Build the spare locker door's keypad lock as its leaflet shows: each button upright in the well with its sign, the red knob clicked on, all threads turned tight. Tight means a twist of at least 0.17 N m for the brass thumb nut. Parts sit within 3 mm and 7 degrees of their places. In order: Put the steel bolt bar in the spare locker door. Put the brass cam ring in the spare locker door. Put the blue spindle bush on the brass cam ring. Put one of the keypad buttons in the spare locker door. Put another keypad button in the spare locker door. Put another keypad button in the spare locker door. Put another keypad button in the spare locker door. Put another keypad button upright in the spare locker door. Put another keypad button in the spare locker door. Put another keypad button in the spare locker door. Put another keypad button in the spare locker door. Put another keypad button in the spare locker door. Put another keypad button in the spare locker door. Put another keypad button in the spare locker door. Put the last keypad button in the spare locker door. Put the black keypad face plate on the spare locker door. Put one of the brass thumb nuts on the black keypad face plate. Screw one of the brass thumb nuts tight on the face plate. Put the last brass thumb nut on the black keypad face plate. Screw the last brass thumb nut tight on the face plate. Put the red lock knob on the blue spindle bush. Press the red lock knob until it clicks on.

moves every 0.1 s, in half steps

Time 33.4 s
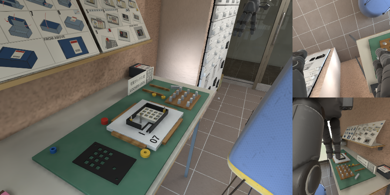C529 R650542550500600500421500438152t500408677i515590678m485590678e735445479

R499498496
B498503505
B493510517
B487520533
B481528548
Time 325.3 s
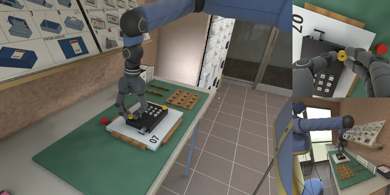C529 R490615422500600500405500531015t500480677i515518678m485517678e559502498

R500496498500512500500t500497500i500504500m500504500
R500496498500462500500t500497500i500504500
R500498500500424500500
R500498498500408500500m500502500e503486503
R500498498500406500500
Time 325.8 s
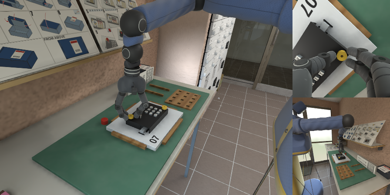C529 R489615422500600500402500479023t500477677i515522678m485521678e559500498

R500496498500406500500e499484498
R500496500500406500500
R500498500500406502500e499484496
R500498498500406502500
R499496498500406500500
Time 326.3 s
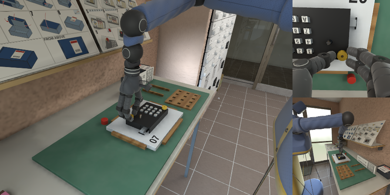C529 R489615422500600500455500410023t500477677i515522678m485522678e559495497

R499498498500406500500e499484498
R499498498500406500500
R499496498500408500500
R499496496500408502500e499480496
R499496496500406502500
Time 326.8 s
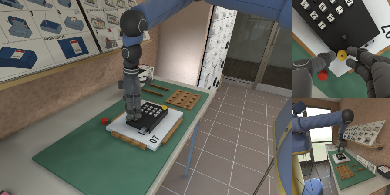C529 R489614422500600500541500409023t500477677i515522678m485522678e557490495

R501498496500404500500
R499498496500402500500e494486492
R499498496501402502500
R501496496500404502500e496478491
R501498496500402500500
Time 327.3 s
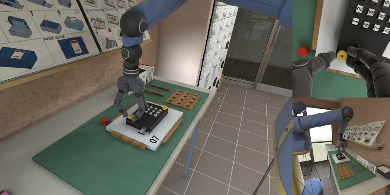C529 R488615422500600500598500478023t500477677i515522678m485522678e556484493

R501496496500402500500
R503498495500402500500e499482496
R503498497500402500500
R501496496500402502500e498476491
R501498496500402502500
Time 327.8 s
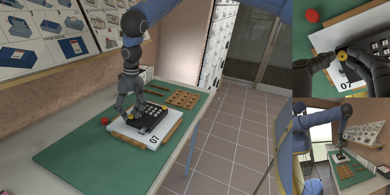C529 R489615421500600500576500565023t500477677i515522678m485522678e554477490

R503498495500402500500
R503496497500404500500e496478491
R503496497500404500500
R505498497500402500500
R503498497500402500500e496478489
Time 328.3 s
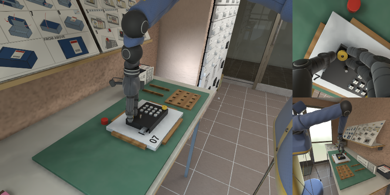C529 R489615421500600500493500600023t500477677i515522678m485522678e553471487

R502498499500402500500
R502498499500402500500
R502496500500408502500t500499500e498478489
R502498499500442500500
R500498498500480500500
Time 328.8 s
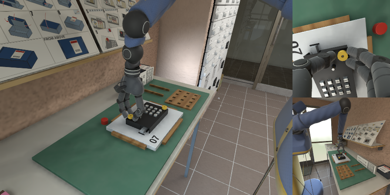C529 R490615421500600500429500570024t500476677i515522678m485522678e551464483

hold
R500496498500500500500
hold
Rt500504500i500497500m500497500
R500498498500504500500t500506500i500496500m500495500
R500498498500510500500i500496500
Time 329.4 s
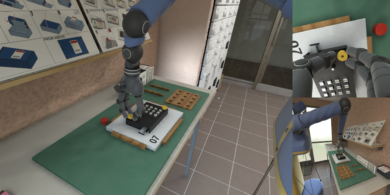C529 R490615421500600500429500571019t500479677i515520678m485520678e551464483

R500496498500542500500t500501499i500499500m500499500
R499496496500576500500t500503498i500498499m500499499
R499498496500592500500t500506497i500496498m500497498e505526514
R499498496502596500500t500508497i500495498m500496498
R499498498502596500500i500496499m500496499
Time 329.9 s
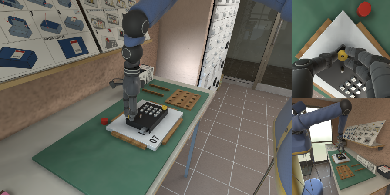C529 R489614421500600500488500599014t500481676i515518677m485518677e553469486

R499498498500596500500t500506498
R500498498500598498500e503530513
R500498500500598498500t500506498m500496499
R500498498500596500500e505524512
R500496498502596500500
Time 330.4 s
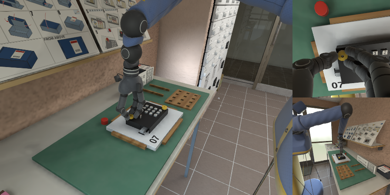C529 R489615421500600500572500570013t500482676i515517677m485517677e554476490

R500496500502598500500
R500498500500598500500e507528512
R500498498500596500500
R500498498500596498500
R502498499500598498500e505526512
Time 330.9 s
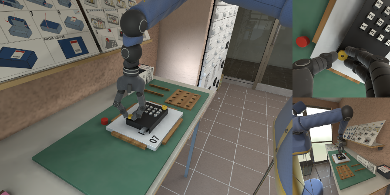C529 R488614422500600500599500485013t500481676i515517677m485517677e556483493

R502498499500598500500
R502496499500596500500e508522510
R502498499500596498500
R502498499500598498500
R502496499502598500500e504522507
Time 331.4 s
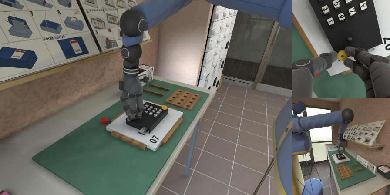C529 R489614422500600500548500412013t500482676i515517677m485517677e557489495

R503498497502598500500
R503498497500596500500e506522508
R503496497500596500500
R503498497500596500500
R501498496500594500500e506520508
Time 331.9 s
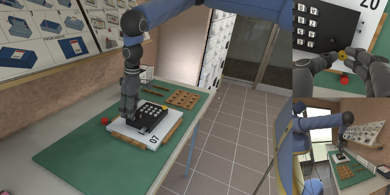C529 R489615422500600500459500409013t500482676i515517677m485517677e558495497

R501496496500592500500
R501498496500592498500
R501498496500594498500e503518505
R501498496500594500500
R501496496500592500500t500505498m500497499
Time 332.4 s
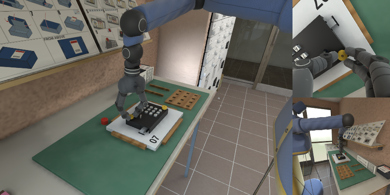C529 R490615422500600500404500474013t500482676i515517677m485517677e559499498

R501496496500594500500t500502500i500499500m500499500e503518503
R501498496500588500500t500499500i500501500m500501500
R499498496500554500500t500498500i500502500m500502500
R500498498502514500500t500497500i500503500m500503500
R500498498502464500500i500503500
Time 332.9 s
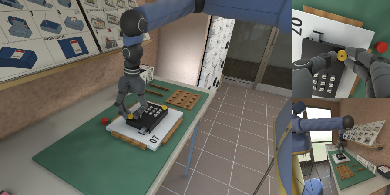C529 R490614422500600500405500531017t500479676i515519677m485519677e559503498

R500498498500422500500m500502500e503486503
R500496500500406500500t500499500m500502500
R500496500500406500500t500499500i500502500
R500498498500406500500t500499500e499484498
R500496498500406500500t500499500m500501500
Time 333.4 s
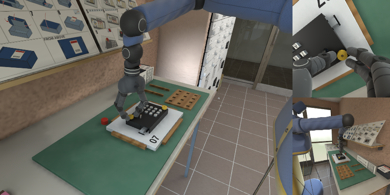C529 R489615422500600500412500452022t500477676i515522678m485521678e559498498

R500496498500406502500
R499498498500406502500t500499500e499486496
R499498498500406500500
R499496498500406500500
R499496498500408500500e497482495
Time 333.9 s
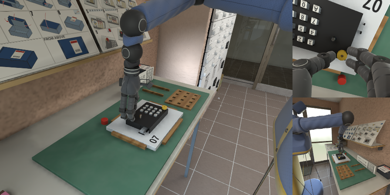C529 R489614422500600500483500402024t500476676i515522678m485522678e558494497

R499498498500408500500
R499498496500406500500
R499498496500406502500e499480496
R500498498500404502500
R501496496500404500500
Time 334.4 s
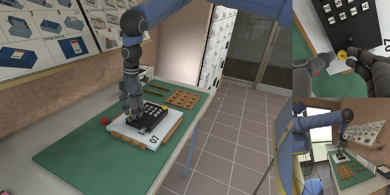C529 R488615422500600500566500425024t500476676i515522678m485522678e557487495

R501496496502402500500e494482492
R499498494500402502500
R499498494500402500500e496480493
R501498496500402500500
R501496496500402500500e498478493
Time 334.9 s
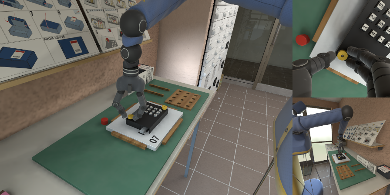C529 R488614421500600500600500508024t500476676i515522678m485522678e555482492

R503498497500404500500
R501496496500402502500e498478491
R503498497500402502500
R503496495500402500500
R503496497500402500500e496478491
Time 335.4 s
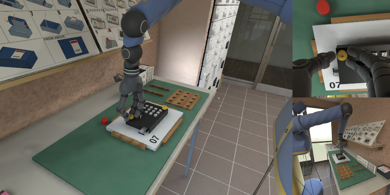C529 R489614421500600500553500585024t500476676i515522678m485522678e554475489

R503498497500402500500
R505498497500404500500e496478489
R502498499500404500500
R502496499500402500500e496476489
R502496499500402500500
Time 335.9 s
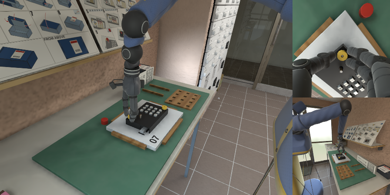C529 R489615421500600500464500593024t500476676i515522678m485522678e552468485

R502498499500408502500
R502500499500442500500e498490493
R500498498500478500500
hold
R500496498
